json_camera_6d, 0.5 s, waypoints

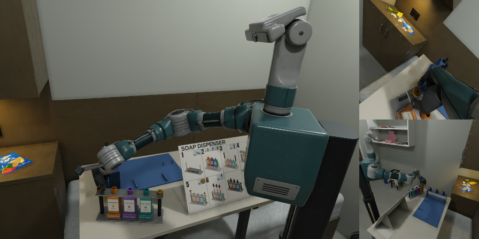R -325 276 923, -7 92 39, -59 -36 72, 23, tips 15 20 124, 15 74 125, 6 44 73, -10 40 64, -22 40 56. Base. Camera 741, 5 -93 -36
{"arm": {"position": [-0.325, 0.276, 0.923], "rotation": [-0.801, 0.181, -0.571, -0.594, -0.359, 0.720], "gripper": 0.023, "thumb": [0.015, 0.020, 0.124], "index": [0.015, 0.074, 0.125], "middle": [0.006, 0.044, 0.073], "ring": [-0.010, 0.040, 0.064], "little": [-0.022, 0.040, 0.056]}, "base": [0.000, 0.000, 0.000]}

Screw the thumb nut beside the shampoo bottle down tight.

{"arm": {"position": [-0.345, 0.273, 0.928], "rotation": [-0.801, 0.181, -0.571, -0.594, -0.359, 0.720], "gripper": 0.023, "thumb": [0.015, 0.020, 0.124], "index": [0.015, 0.073, 0.125], "middle": [0.006, 0.043, 0.074], "ring": [-0.010, 0.040, 0.066], "little": [-0.021, 0.039, 0.059]}, "base": [0.000, 0.000, 0.000]}
